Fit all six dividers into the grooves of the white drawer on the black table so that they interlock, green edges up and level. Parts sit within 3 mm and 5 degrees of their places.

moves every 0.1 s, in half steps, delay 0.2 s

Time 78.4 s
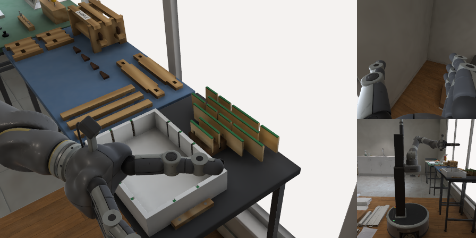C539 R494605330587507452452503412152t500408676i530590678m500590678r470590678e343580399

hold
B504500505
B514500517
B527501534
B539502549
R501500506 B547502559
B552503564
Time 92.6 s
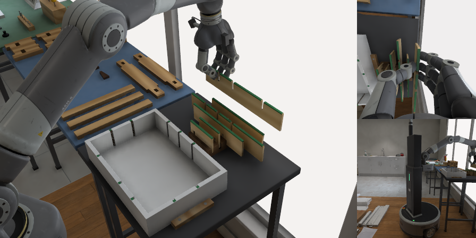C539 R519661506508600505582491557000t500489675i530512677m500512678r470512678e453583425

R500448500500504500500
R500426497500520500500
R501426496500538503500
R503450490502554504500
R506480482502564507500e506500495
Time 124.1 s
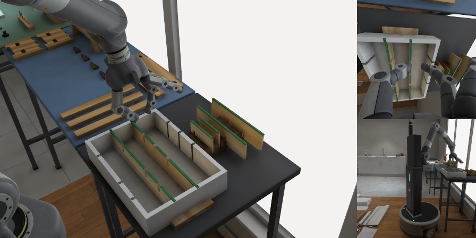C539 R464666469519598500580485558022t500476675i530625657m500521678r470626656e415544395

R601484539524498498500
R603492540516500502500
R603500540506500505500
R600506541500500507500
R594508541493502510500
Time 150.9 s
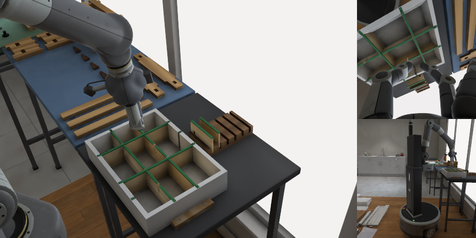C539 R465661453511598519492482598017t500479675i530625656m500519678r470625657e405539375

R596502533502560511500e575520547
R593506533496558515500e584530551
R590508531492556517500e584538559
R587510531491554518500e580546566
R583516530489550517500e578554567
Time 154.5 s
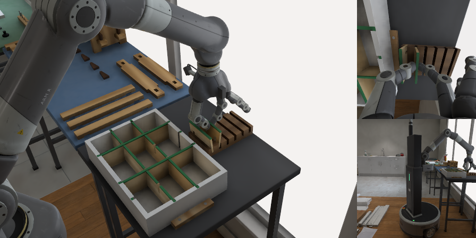C539 R511681469500600500582500557000t500488675i530617663m500510677r470619662e448565409

R497466498508502486500i500492505r500492505
R498456499506500489500i500492505r500492505
R500442500504500495500i500492505r500492505
R501430498i500492504r500492505
R500436500i500491504r500492504
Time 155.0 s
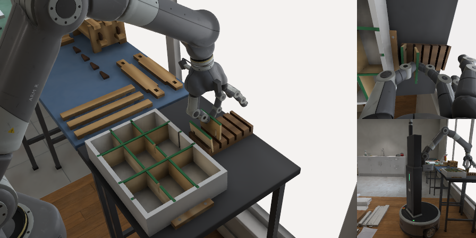C539 R511673469509599506582490557000t500489675i530606670m500510677r470606670e443559405

R499454502
R500478500i500495503
Rr500497501
hold
hold
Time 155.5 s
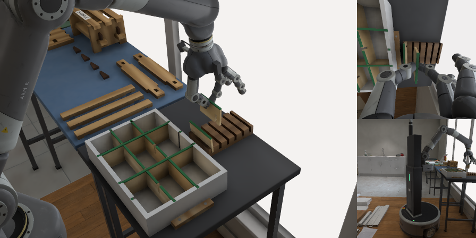C539 R511661469509599506582489556000t500489675i530595676m500510677r470597675e438555402

R494480491500492500500
R483462477500482500500
R463468449497464500500
R447488427496446502500
R439498411498436503500
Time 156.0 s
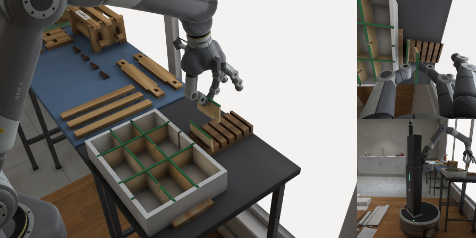C539 R508656465508599507576489564000t500489675i530594677m500510677r470595676e436552399

R436498406498432503500
R434498405498430503500
R433500406498432503500
R434500405499432502500
R436500406500430503500
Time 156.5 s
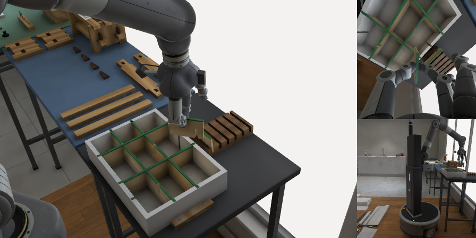C539 R491655440503600508523492597000t500489675i530594677m500510677r470595676e422542382

R439500406500432503500
R441502410500436503500
R446518419500440503500
R455534430500448503500
R473544457500470503500
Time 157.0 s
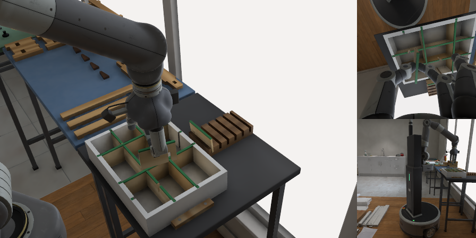C539 R474656415497599509461490591000t500489675i530594677m500510677r470595676e402538369

R489544484499490502500
R498530499
R500510500500500500500
hold
hold
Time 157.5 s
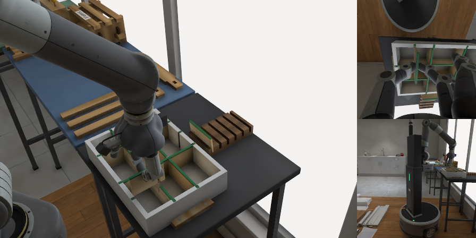C539 R469665407494599509444489582000t500489675i530594677m500510677r470595676e401538368

Ri500507497r500507497
Ri500518490r500518490
Ri500518490r500518489
Ri500517488r500517488
Ri500517487r500515488
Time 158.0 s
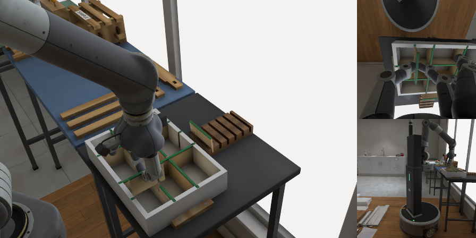C539 R469665407494599509444489582000t500489675i530605671m500510677r470606670e400538368

Ri500514489r500511492
hold
Rr500504497
hold
hold
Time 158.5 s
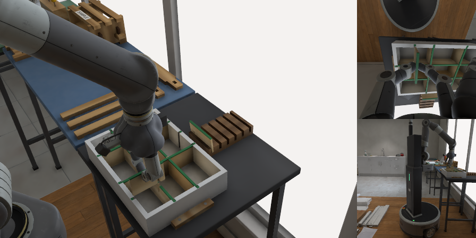C539 R469665407494599509444489582000t500489675i530626656m500510677r470625657e400538368

R503504500502500501500
R504508498503498502500
R503510500
R500508500
R500508500
R500510500
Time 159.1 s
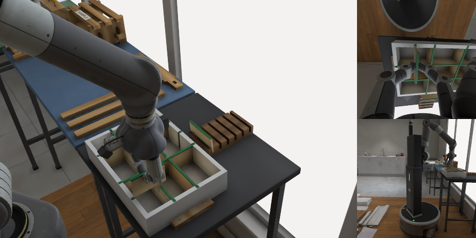C539 R470666407493599510443487581000t500489675i530626656m500510677r470626656e402538369

R500512500
R500510500
R500506500
hold
hold
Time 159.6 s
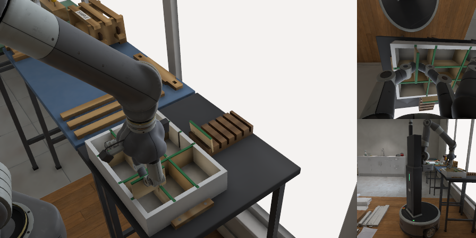C539 R470669407493599510443487581000t500489675i530626656m500510677r470626656e404538369

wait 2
R500512500
R500526500
R500532500
R500530500
R498530499
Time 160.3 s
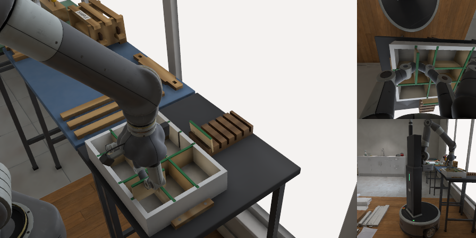C539 R470672407493599510443487581000t500489675i530626656m500510677r470626656e407539370

R500530500500500500500
R500530500
R500526500
R500516500500500500500
hold
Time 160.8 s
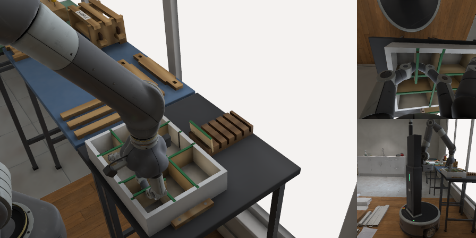C539 R470681407492599510443487581000t500489675i530626656m500510677r470626656e414540373

hold
R500500500t500515493m500476488
Rt500499500i500501500m500499500
R500500500t500499500i500501500m500501500
Rt500497500m500502500
Rt500497500m500503500
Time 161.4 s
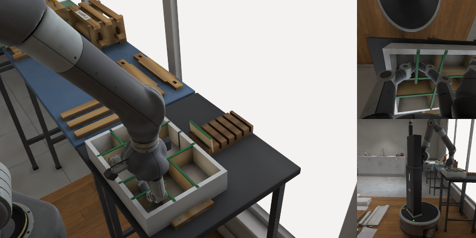C539 R470683407492599510443487581001t500487675i530625656m500512678r470626656e415540373

Rt500491500i500499501m500507500
Rt500490501m500509500r500499501
Rt500492501m500506500
R500482500m500503500
R500460500
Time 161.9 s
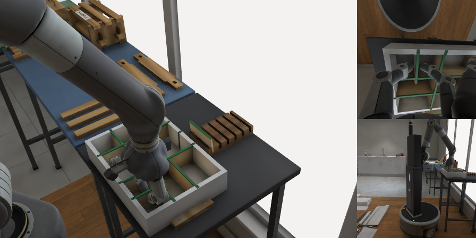C539 R470683407492599510443487581018t500479675i530624657m500520678r470626656e415540373

R502436501500502500500
R504420505500504500500
R516426525502522494500
R532448550502544487500
R542470567507554485500
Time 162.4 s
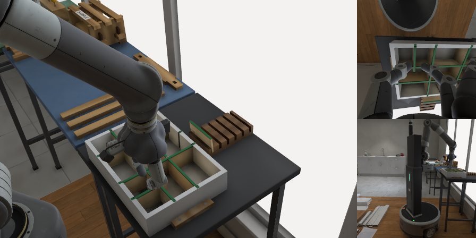C539 R470668408494599511446488583022t500476676i530625657m500522678r470625657e405538370

R544482571509558484500
R543488568511558486500
R545490570513556490500
R547494571512558494500
R548500572510560500500
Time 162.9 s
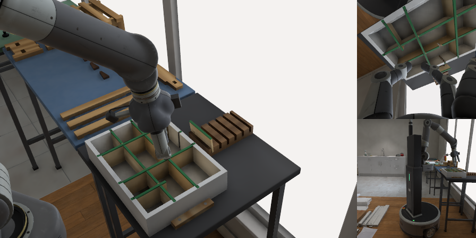C539 R482661426514598515494485599022t500476676i530625657m500522678r470625657e403538370

R549504575508558506500
R549508575506558512500
R550510573503558515500e582528550
R549512570499556517500
R548518566498554516500
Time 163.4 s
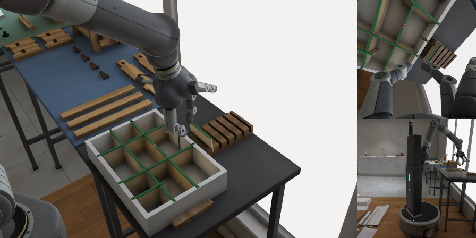C539 R496661446517598512549481585022t500476676i530625657m500522678r470625657e418541380

R540532560496548515500
R529542545497536510500
R516544522499518504500
R506534505
R500516500
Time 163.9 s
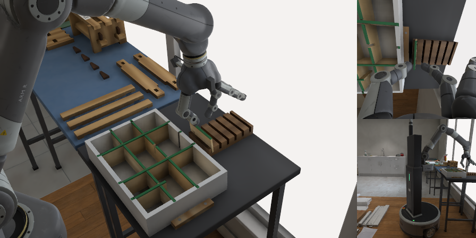C539 R506669462506600503582493556022t500476676i530625657m500522678r470625657e439553397

hold
hold
hold
hold
R498514499t500503500m500497500
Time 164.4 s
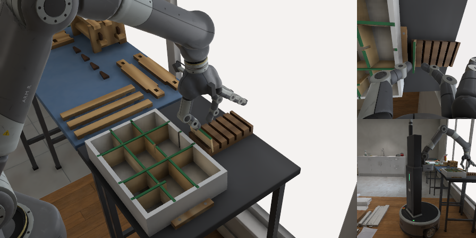C539 R506673462507600504582492556022t500476676i530625657m500522678r470625657e441555399

R496528499t500505500m500496500
R497532500m500496500
R500528500t500505500m500495500
R502526501503500500500t500505500m500495500
R502522501t500505500m500495500
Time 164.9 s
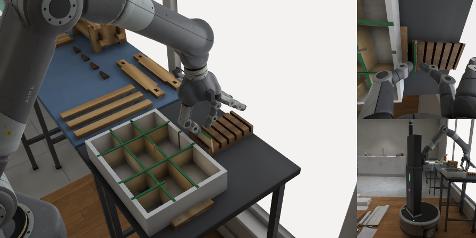C539 R506678462506600504582493556014t500480676i530625657m500518678r470625657e442556400

R503512500500500500500t500505500m500495500
Rt500505500m500495500
R500500500t500505500m500495500
Rt500510495i500498502m500484492r500498502
Rt500521489i500495505m500468481r500494505
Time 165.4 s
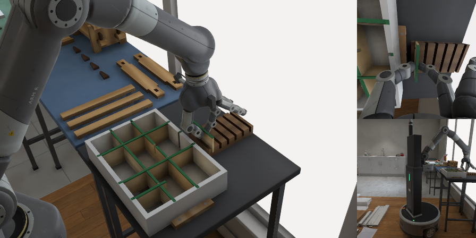C539 R506682462506600504582492556003t500486676i530625657m500512679r470625657e444558401

Rt500529482i500491508m500456469r500491508
R500498500t500528483i500491507m500457471r500492507
R500488500501500498500t500528484i500492506m500457471r500492506
R500476500i500492506r500492506
R498460499501500498500i500492505m500456471r500494504
R500448500i500492505r500498501
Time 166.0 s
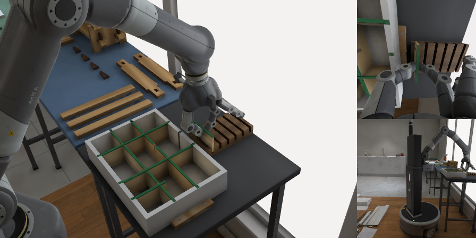C539 R506681462507600505582492556000t500489675i530614665m500511677r470615665e443557401

R500440500
R500436500i500494503
R500446500
R500462500i500494503
R502480501i500494503r500505497
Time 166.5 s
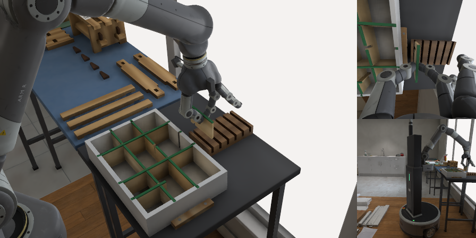C539 R506667462508600505582490556000t500489675i530604672m500510677r470603673e438552397

hold
hold
Ri500497501
R497498500
R494480498500492500500
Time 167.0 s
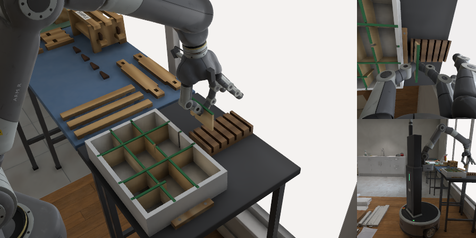C539 R506661462508600505582491556000t500489675i530597676m500510677r470607671e436551396

R490464497500482500500
R480472493499464502500
R473488489496446502500
R467498487496436502500
R463498489499432502500
